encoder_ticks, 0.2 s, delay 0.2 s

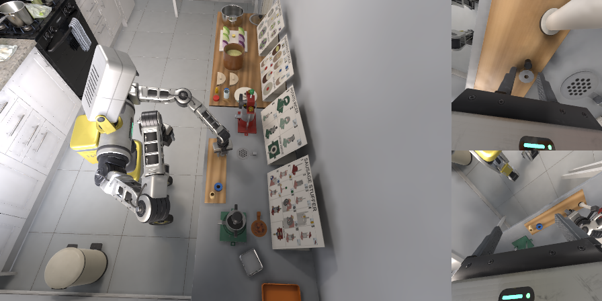R joints 121 40 -75 124 -50 103 -58, 260 -120 380, 0 1 -100, 50 87 1, 110. L joints 84 -1 -117 50 103 -66 -35, 533 13 25, 0 0 -100, 100 10 0, 42. Torso joints 471. Base. Camera 436 -575 1161, 9 47 -88, 99 -14 3
3423,2504,1189,3460,1476,3215,1386,110,3007,2040,720,2617,3225,1297,1646,42,471,0,0,2048

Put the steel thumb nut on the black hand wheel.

3423,2504,1189,3460,1476,3215,1386,110,3007,2040,720,2617,3225,1297,1646,0,471,0,0,2048
